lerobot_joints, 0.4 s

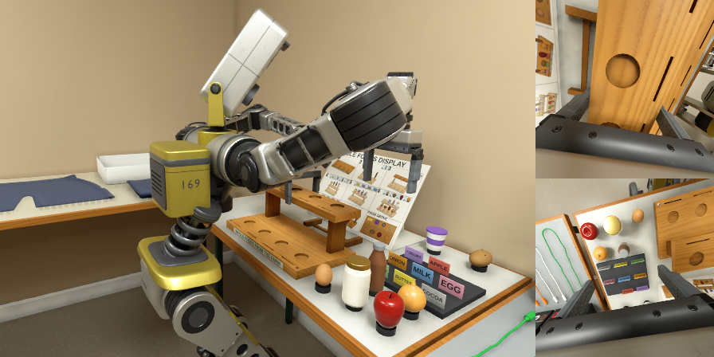R joints 6 114 17 117 -57 98 -148, 303 -354 284, 0 0 -100, 0 100 0, 110. L joints 105 16 -97 110 -77 82 2, 340 -3 143, -1 0 -100, -100 1 1, 100. Torso joints 337. Base. Camera -331 -823 462, 53 81 -24, 84 -54 3
{"right_j1.pos": 6.4, "right_j2.pos": 114.3, "right_j3.pos": 17.3, "right_j4.pos": 117.5, "right_j5.pos": -57.2, "right_j6.pos": 98.3, "right_j7.pos": -147.7, "right_grip.pos": 100, "left_j1.pos": 105.5, "left_j2.pos": 15.6, "left_j3.pos": -97.4, "left_j4.pos": 109.6, "left_j5.pos": -76.6, "left_j6.pos": 82.2, "left_j7.pos": 1.7, "left_grip.pos": 91, "t1.pos": 337.1, "forward.pos": 0.0, "left.pos": 0.0, "turn_left.pos": 0.0}

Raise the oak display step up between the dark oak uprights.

{"right_j1.pos": 6.4, "right_j2.pos": 114.3, "right_j3.pos": 17.3, "right_j4.pos": 117.5, "right_j5.pos": -57.2, "right_j6.pos": 98.3, "right_j7.pos": -147.7, "right_grip.pos": 100, "left_j1.pos": 105.3, "left_j2.pos": 15.6, "left_j3.pos": -97.6, "left_j4.pos": 109.7, "left_j5.pos": -76.8, "left_j6.pos": 82.1, "left_j7.pos": 1.7, "left_grip.pos": 100, "t1.pos": 337.0, "forward.pos": -0.2, "left.pos": -0.1, "turn_left.pos": 0.0}
